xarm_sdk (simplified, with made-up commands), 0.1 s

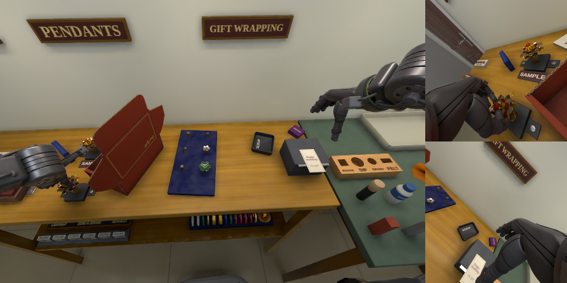R 434 -312 257, 0 0 -100, 100 0 0, 81, tips 13 -10 103, 18 89 104, 3 90 105, -11 90 102, -24 88 86. L 436 407 69, 0 0 -100, -50 -87 0, 10, tips 14 -23 90, 15 -56 92, 5 -37 62, -8 -34 55, -18 -33 49. Base. Camera 130 -7 568, 65 -6 -76, -9 -100 0
right.set_servo_cartesian([434.5, -311.8, 257.4, -179.9, 0.0, 90.0])
right.set_gripper_position(850)
right.move_thumb(12.5, -10.3, 103.3)
right.move_index(17.8, 89.0, 104.3)
right.move_middle(3.3, 89.6, 105.3)
right.move_ring(-10.5, 89.9, 102.2)
right.move_little(-23.7, 87.8, 85.8)
left.set_servo_cartesian([436.0, 407.4, 69.2, -179.9, -0.1, -30.0])
left.set_gripper_position(109)
left.move_thumb(14.3, -23.3, 90.4)
left.move_index(14.9, -55.6, 91.9)
left.move_middle(5.4, -36.7, 62.2)
left.move_ring(-8.0, -34.2, 55.3)
left.move_little(-18.0, -33.3, 49.4)
base.move(0.0, 0.0, 0.0)

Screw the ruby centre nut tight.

right.set_servo_cartesian([434.6, -311.8, 257.3, -179.9, 0.0, 90.0])
left.set_servo_cartesian([436.0, 406.9, 69.7, -180.0, 0.0, -31.5])
left.set_gripper_position(32)
left.move_thumb(14.3, -27.7, 90.4)
left.move_index(14.9, -50.7, 91.9)
left.move_middle(5.4, -36.1, 62.5)
left.move_ring(-8.0, -34.0, 54.9)
left.move_little(-17.7, -33.3, 48.7)
